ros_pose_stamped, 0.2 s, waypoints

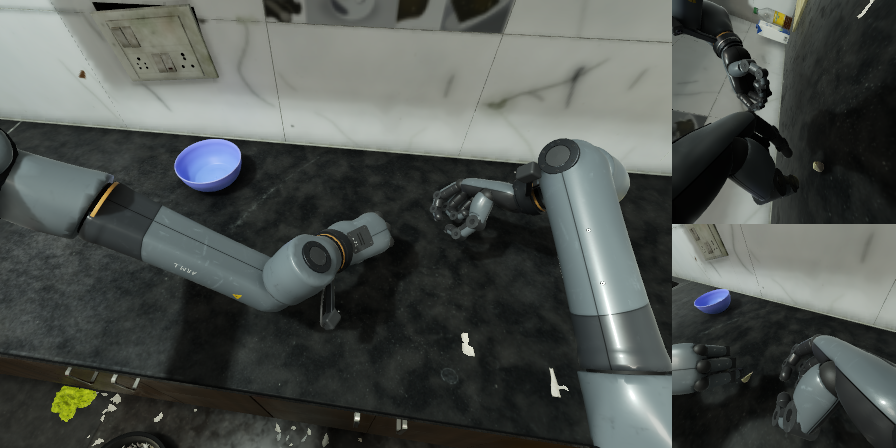R 589 -270 104, -39 55 -74, 91 33 -23, 6, tips 17 31 108, 25 62 109, 6 44 74, -13 40 67. L 570 -137 66, 61 12 -79, -45 87 -22, 12, tips 17 -26 124, 25 -66 125, 6 -44 75, -13 -40 67. Camera 211 -139 584, 60 9 -80, 14 -99 -1
right_pose: {position: {x: 0.5888, y: -0.2700, z: 0.1035}, orientation: {x: -0.567, y: -0.739, z: -0.108, w: 0.347}}
right_gripper: {position: 0.0055}
right_thumb: {thumb_x: 0.0167, thumb_y: 0.0308, thumb_z: 0.1078}
right_index: {index_x: 0.0253, index_y: 0.0618, index_z: 0.1089}
right_middle: {middle_x: 0.0056, middle_y: 0.0438, middle_z: 0.0745}
right_ring: {ring_x: -0.0131, ring_y: 0.0402, ring_z: 0.0666}
left_pose: {position: {x: 0.5704, y: -0.1369, z: 0.0660}, orientation: {x: -0.255, y: 0.910, z: -0.027, w: 0.327}}
left_gripper: {position: 0.0122}
left_thumb: {thumb_x: 0.0166, thumb_y: -0.0264, thumb_z: 0.1236}
left_index: {index_x: 0.0253, index_y: -0.0665, index_z: 0.1250}
left_middle: {middle_x: 0.0056, middle_y: -0.0437, middle_z: 0.0751}
left_ring: {ring_x: -0.0131, ring_y: -0.0401, ring_z: 0.0669}

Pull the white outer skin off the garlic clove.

right_pose: {position: {x: 0.5886, y: -0.2702, z: 0.1035}, orientation: {x: -0.568, y: -0.739, z: -0.108, w: 0.347}}
right_gripper: {position: 0.0060}
right_thumb: {thumb_x: 0.0168, thumb_y: 0.0306, thumb_z: 0.1072}
right_index: {index_x: 0.0254, index_y: 0.0626, index_z: 0.1095}
right_middle: {middle_x: 0.0056, middle_y: 0.0439, middle_z: 0.0742}
right_ring: {ring_x: -0.0133, ring_y: 0.0399, ring_z: 0.0670}
left_pose: {position: {x: 0.5752, y: -0.1408, z: 0.0522}, orientation: {x: -0.256, y: 0.910, z: -0.028, w: 0.326}}
left_gripper: {position: 0.0053}
left_thumb: {thumb_x: 0.0171, thumb_y: -0.0299, thumb_z: 0.1231}
left_index: {index_x: 0.0253, index_y: -0.0630, index_z: 0.1245}
left_middle: {middle_x: 0.0056, middle_y: -0.0437, middle_z: 0.0757}
left_ring: {ring_x: -0.0131, ring_y: -0.0408, ring_z: 0.0665}
